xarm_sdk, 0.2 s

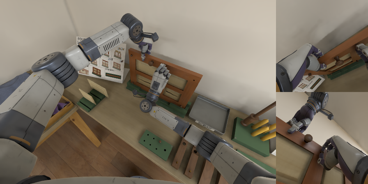R 637 -101 298, 86 -50 10, -9 5 99, 2, tips 18 34 107, 19 57 109, 7 45 63, -10 42 56, -22 41 51. L 713 4 309, 0 0 -100, -87 50 0, 19, tips 11 -29 127, 22 -62 127, 3 -63 127, -10 -40 66, -22 -39 59. Base. Head 4 50. Camera 127 5 697, 64 5 -77, 7 -100 0
right.set_servo_cartesian([636.9, -101.1, 298.4, 84.3, 0.1, 60.1])
right.set_gripper_position(16)
right.move_thumb(17.6, 34.0, 106.6)
right.move_index(18.7, 56.6, 109.0)
right.move_middle(6.6, 44.9, 62.8)
right.move_ring(-10.2, 41.7, 56.4)
right.move_little(-21.7, 41.5, 51.5)
left.set_servo_cartesian([712.7, 3.6, 308.6, 179.7, 0.0, -119.7])
left.set_gripper_position(165)
left.move_thumb(11.4, -28.9, 126.6)
left.move_index(21.6, -62.4, 127.3)
left.move_middle(2.7, -62.6, 127.4)
left.move_ring(-9.6, -40.2, 66.2)
left.move_little(-21.5, -39.2, 59.2)
base.move(0.0, 0.0, 0.0)
head.move(4.1, 50.1)

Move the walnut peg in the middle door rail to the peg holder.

right.set_servo_cartesian([630.7, -97.5, 298.5, 84.3, 0.1, 60.3])
right.set_gripper_position(0)
right.move_thumb(19.3, 52.1, 95.7)
right.move_index(22.4, 38.9, 95.3)
right.move_middle(6.6, 45.0, 62.8)
right.move_ring(-10.1, 43.6, 55.4)
right.move_little(-21.4, 41.4, 51.3)
left.set_servo_cartesian([714.2, 3.2, 308.0, 179.9, 0.0, -119.7])
left.set_gripper_position(35)
left.move_thumb(15.2, -58.8, 117.4)
left.move_index(20.5, -56.4, 125.3)
left.move_middle(3.6, -54.1, 124.3)
left.move_ring(-9.6, -39.7, 65.5)
left.move_little(-21.4, -39.3, 59.2)
base.move(-0.1, -0.1, 0.0)
